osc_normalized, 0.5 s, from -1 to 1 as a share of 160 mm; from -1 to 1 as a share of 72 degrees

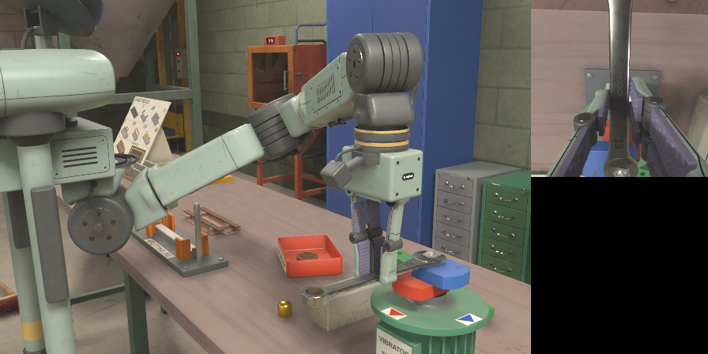R 421 -500 204, 0 -1 -100, -2 100 -1, 19. Base. Camera -36 -959 469, 52 82 -23, 84 -54 -2

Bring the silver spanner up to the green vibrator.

[-0.005, 0.011, 0.000, -0.001, 0.001, -0.015, 0.99, 0.000, 0.000, 0.000]
